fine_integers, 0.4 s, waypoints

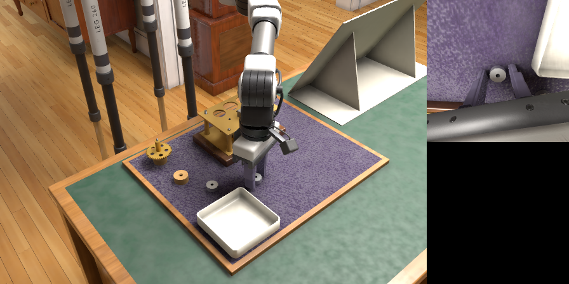R 874 -113 28, 0 0 -100, 37 -93 0, 36. Base. Camera 1427 -560 697, -66 41 -63, 56 83 -4
87418,-11263,2757,-30843,-5874,-29,3621,0,0,0

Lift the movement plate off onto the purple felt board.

85003,-9896,8964,-31407,-188,-41,3621,0,0,0
